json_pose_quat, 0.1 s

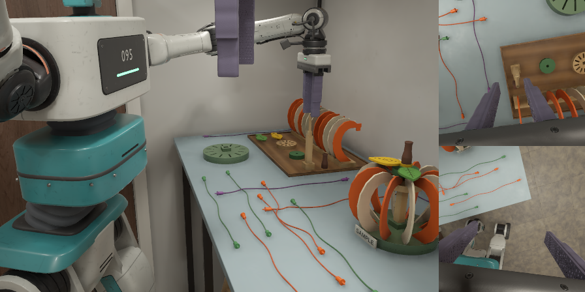R 396 -191 404, 0 0 -100, 0 -100 0, 128. L 505 458 193, 0 0 -100, -40 92 0, 46. Base. Camera 487 -731 459, -20 93 -30, 98 21 -2
{"right": {"position": [0.396, -0.191, 0.404], "rotation": [0.000, 1.000, 0.000, 0.000], "gripper": 0.128}, "left": {"position": [0.505, 0.458, 0.193], "rotation": [0.000, 0.204, -0.979, 0.002], "gripper": 0.046}, "base": [0.000, 0.000, 0.000]}

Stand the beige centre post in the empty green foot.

{"left": {"position": [0.504, 0.463, 0.187], "rotation": [0.000, 0.208, -0.978, 0.002]}}
